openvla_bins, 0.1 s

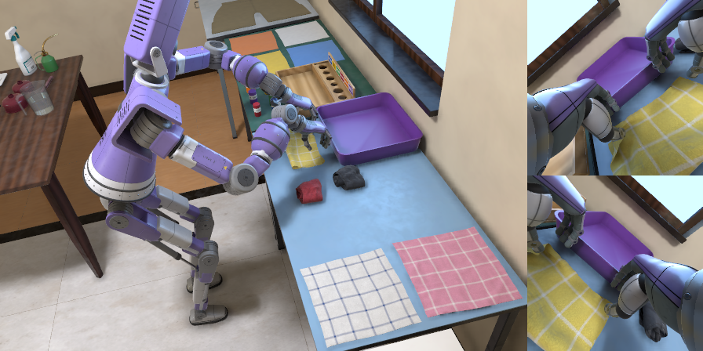R 199 -116 1675, 19 72 66, 91 -38 15, 37, tips 15 21 124, 21 72 125, 4 73 125, -13 73 122. L 169 -213 1789, 20 73 65, -98 17 11, 35, tips 15 -22 124, 21 -72 126, 4 -72 126, -13 -73 121. Base. Camera 1876, -13 -74 -66

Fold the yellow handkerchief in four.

127 128 127 128 128 128 100 128 128 128 128 128 128 128 128 128 128 128 128 127 127 127 128 128 128 99 128 128 128 128 128 128 128 128 128 128 128 128 128 128 128
